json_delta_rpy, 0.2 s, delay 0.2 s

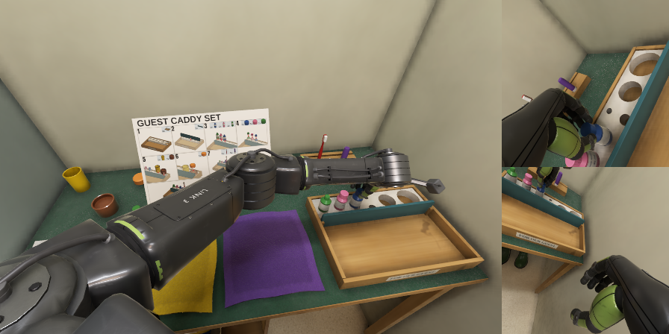R 386 -382 195, -1 -2 -100, 97 24 -1, 42, tips 15 18 124, 21 75 125, 4 75 125, -12 76 122, -28 78 109. L 650 -25 105, 6 8 -99, -99 -15 -7, 16, tips 15 -31 124, 21 -61 125, 4 -62 125, -12 -57 122, -27 -58 109. Base. Head 30 42. Camera 95 39 609, 64 37 -67, 50 -87 0

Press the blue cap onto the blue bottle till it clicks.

{"left": {"position": {"x": 0.1, "y": 0.3, "z": -1.1}, "grip": 0.01, "thumb": {"thumb_x": 0.6, "thumb_y": -3.2, "thumb_z": -1.1}, "index": {"index_x": -0.2, "index_y": 1.3, "index_z": -0.4}, "middle": {"middle_x": 0.4, "middle_y": 2.2, "middle_z": -1.1}}}
